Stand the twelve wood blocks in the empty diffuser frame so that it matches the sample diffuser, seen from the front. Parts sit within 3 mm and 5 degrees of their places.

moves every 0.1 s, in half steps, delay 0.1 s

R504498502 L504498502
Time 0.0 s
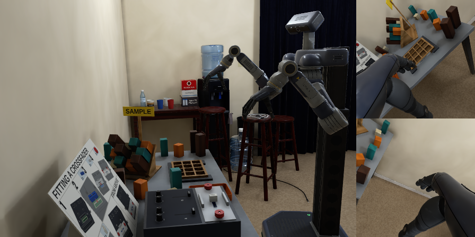C512 R548551680500600500401500513096t515488623i521606624m504606625r487607622l472604602e627554669 L583570570500600500599500487096t515512623i521394624m504394625r487393622l472396602e659576558

R504494502 L504494502
R502482503e500482500 L501480502e500482500
R502466503e500466500 L501464502e498466501
R502452503e498454501 L504452502e497456500
R504446502e496450501 L504446502e495452496
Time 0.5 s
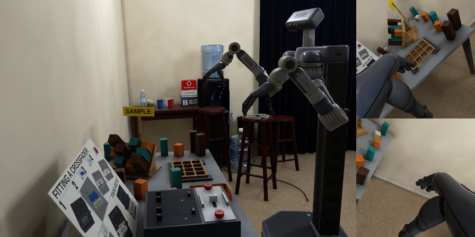C512 R548545680500600500401500513096t515488623i521606624m504606625r487607622l472604602e627550669 L583565570500600500599500487096t515512623i521394624m504394625r487393622l472396602e659572558

R504448502e496452501 L501448502e496452495
R501456502e498458501 L501458502e499458498
R501462502e500462500 L502462503e501462502
R502460503e500460500 L502458503e501460502
R504462502e502462499 L504460502e501462502
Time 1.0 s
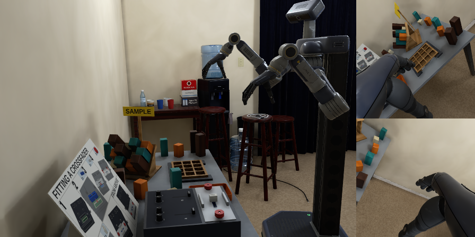C512 R548533680500600500401500513096t515488623i521606624m504606625r487607622l472604602e626538669 L583552570500600500599500487096t515512623i521394624m504394625r487393622l472396602e658559557

R504470502e504468499 L504470502e504470505
Le504486505
hold
hold
L501496502
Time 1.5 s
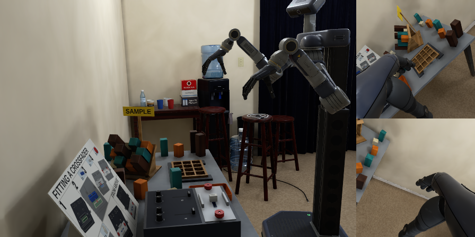C512 R548528680500600500401500513096t515488623i521606624m504606625r487607622l472604602e627532669 L583548570500600500599500487096t515512623i521394624m504394625r487393622l472396602e659553558

hold
hold
Lr500502500
Li501500500m501500500r500520501l501508504
Li502500500r501552487l503537506
Li502500500m502500500r502561457l507561486
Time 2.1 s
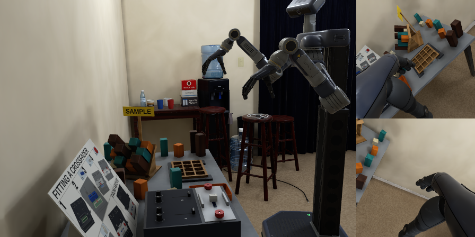C512 R548528680500600500401500513096t515488623i521606624m504606625r487607622l472604602e627532669 L583548570500600500599500487096t515512623i521394624m504394625r488400622l472398603e659553558

Lr502539448l506551460
Lr502512463l504524457
Lr501501489l500503472
Lr500500498l500500492
Lr500500498l501500498
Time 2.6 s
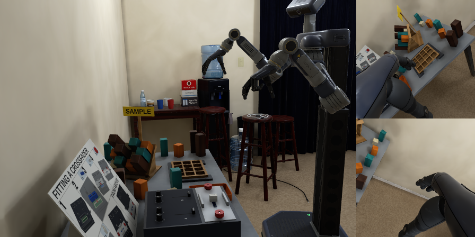C512 R548528680500600500401500513096t515488623i521606624m504606625r487607622l472604602e627532669 L583548570500600500599500487096t515512623i523394624m506394625r490460569l479462564e659553558

Rr500499500 Ll500500498
Ri501500500m501500500r500480501l501492504 Lr500500498l500500498
Ri502500500m502500500r501448487l503463506 Lr500500498
Ri502500500r502439457l507439486 Ll500499499
Rr502461448l506449460
Rr502488463l504476457
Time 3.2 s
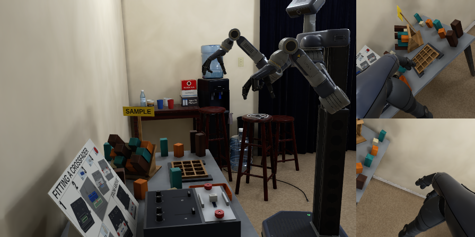C512 R548528680500600500401500513096t515488623i523605624m506606625r489552605l475562606e627532669 L583548570500600500599500487096t515512623i523394624m506394625r490460566l479461560e659553558

Rr501499489l500497473
Rr500500498l500501490
Rr500500498l500500496
Rr500500496l500500498 B503499505
Rr500500498 B508497514
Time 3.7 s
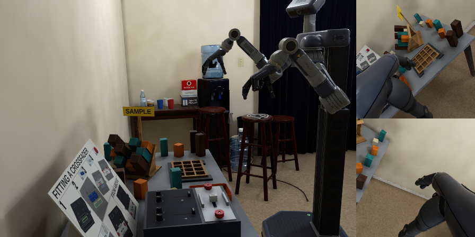C512 R548528680500600500401500513096t515488623i523606624m506606625r490540569l479539561e627532669 L583548570500600500599500487096t515512623i523394624m506394625r490460566l478461559e659553558

Rr500500499 B514494524
B519492533
B524490542
B529488550
B534486557
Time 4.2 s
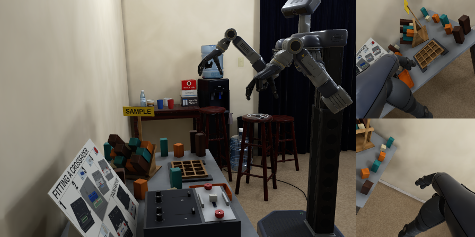C512 R540528671500600500400500503096t515488623i523606624m506606625r490540566l478539560e619532667 L586548565500600500600500497096t515512623i523394624m506394625r490460566l478461559e662553560

B538485564
B541485570
B543484574
B545484578
B547483580
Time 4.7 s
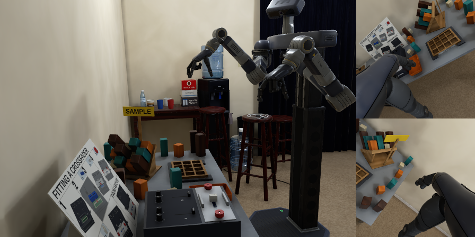C512 R524528645500600500402500478096t515488623i523606624m506606625r490540566l478539560e602532661 L595548553500600500598500521096t515512623i523394624m506394625r490460566l478461559e670553567

B548483580
B547483580
B546483579
B544483576
B542484572
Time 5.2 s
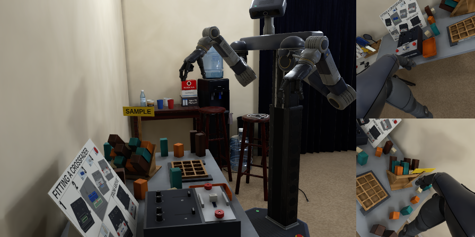C512 R515528608500600500413500450096t515488623i523606624m506606625r490540566l478539560e584532647 L609548542500600500587500550096t515512623i523394624m506394625r490460566l478461559e677553578

B539485566
B535487560
B531488553
B527489546
B521491537
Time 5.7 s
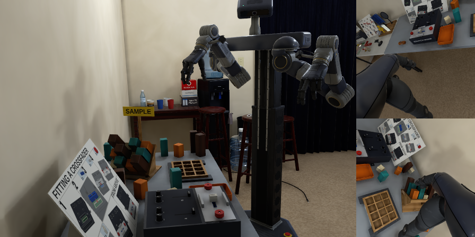C512 R515528578500600501428500431096t515488623i523606624m506606625r490540566l478539560e573532632 L623548536500600500572500569096t515512623i523394624m506394625r490460566l478461559e680553588

B516494528
B510496518
B505498508
hold
hold
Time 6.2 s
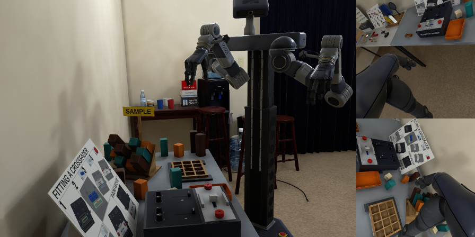C512 R517528567500600501435500424096t515488623i523606624m506606625r490540566l478539560e570532626 L629548535500600500565500576096t515512623i523394624m506394625r490460566l478461559e681553592

hold
hold
hold
hold
hold
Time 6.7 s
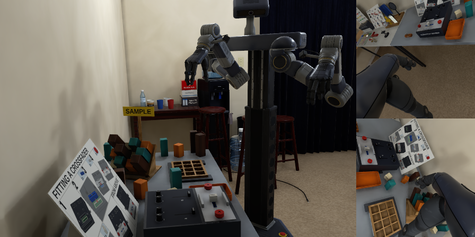C512 R517528567500600500435500424096t515488623i523606624m506606625r490540566l478539560e570532626 L629548535500600500566500576096t515512623i523394624m506394625r490460566l478461559e681553592

hold
hold
R500500503
R497500500497498500500
R498502497496498501500e489508498
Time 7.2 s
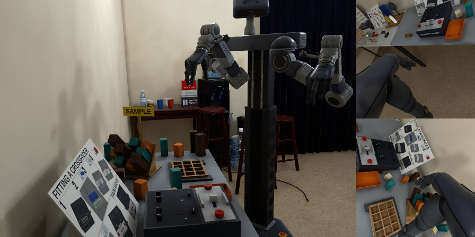C512 R517528567500600500435500424096t515488623i523606624m506606625r490540566l478539560e570532626 L629548535500600500566500576096t515512623i523394624m506394625r490460566l478461559e681553592

R498502494496496501500e484514499
R499504491493494500500e480520500
R499506488493494500500e476524500
R498508487491492501500e471528501
R501510484490490500500e471530504
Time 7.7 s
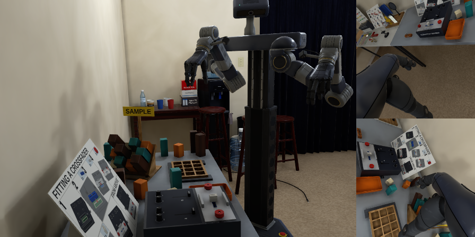C512 R517530563499600495438495421096t515488623i523606624m506606625r490540566l478539560e566536626 L629548535500600500566500576096t515512623i523394624m506394625r490460566l478461559e681553592

R501514484490488500500e465534506
R504516485490486500500e460536507
R507520485490484497500e455540510
R506526488490482497500e451540514
R504530492493480497500e447542519
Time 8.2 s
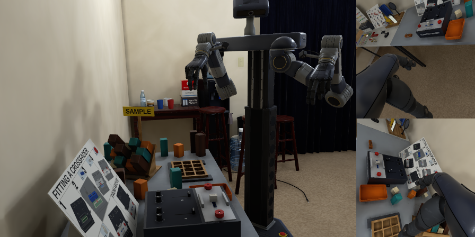C512 R518534557501599486449489415096t515488623i523606624m506606625r490540566l478539560e556546628 L629548535500600500566500576096t515512623i523394624m506394625r490460566l478461559e681553592

R498534497493478497500e439542522
R486534505493478497500e428542527
R469534515496480501500e420538533
R447528526498484504500e415530537
R427520536499488508500e414522538
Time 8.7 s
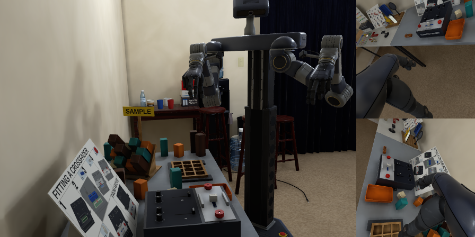C512 R514544558504598483466485407096t515488623i523606624m506606625r490540566l478539560e538557635 L629548535500600500566500576096t515512623i523394624m506394625r490460566l478461559e681553592

R416514544500490510500e414516542
R410510550501492512500e418510547
R408512557502494513500e423510553
R410516563503494515500e426510558
R416522568507492513500e431510565
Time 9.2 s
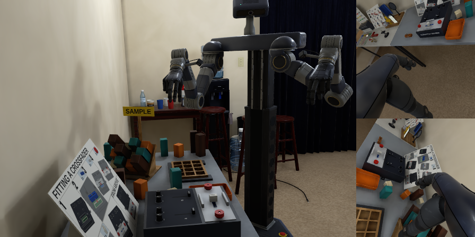C512 R490548570494598484476483405096t515488623i523606624m506606625r490540566l478539560e516562647 L629548535500600500566500576096t515512623i523394624m506394625r490460566l478461559e681553592

R422524573507492510500e438508572
R429526576506492508500e446508576
R437530580507492507500e453508578
R444534583509492506500e460508581
R452534584508492504500e468506582
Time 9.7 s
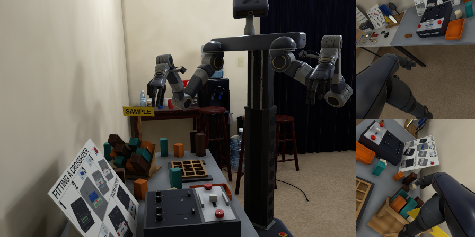C512 R471556590486598489484487402096t515488623i523606624m506606625r490540566l478539560e500565667 L629548535500600500566500576096t515512623i523394624m506394625r490460566l478461559e681553592

R459536584507494500500e478506582
R467536583508494497500e484506581
R474538583508492497500e490506579
R479540584506492495500i500493503e499508577
R485538582505494494500i500492503e504506574
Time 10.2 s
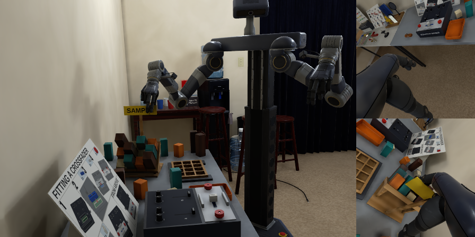C512 R461565611486599494492493401096t515488623i524611622m506606625r490540566l478539560e494567689 L629548535500600500566500576096t515512623i523394624m506394625r490460566l478461559e681553592

R490536579505494494500i500492503e508504569
R493532572503496493500i500494502e511504563
R496530567503498493500e513502559
R499526563503500493500e514502554
R499522560503502493500e514500547
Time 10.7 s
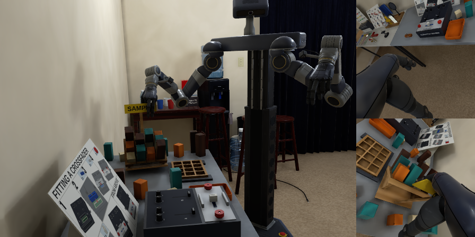C512 R460574630492600496495496400096t515488623i524603625m506606625r490540566l478539560e497568708 L629548535500600500566500576096t515512623i523394624m506394625r490460566l478461559e681553592

R499520557503504493500e516500543
R500520552503504493500i499500500e517500537
R502518543504504495500r500501500e515498531
R503516538504504495500i500501500e512498526
R503512532504502495500e508498521
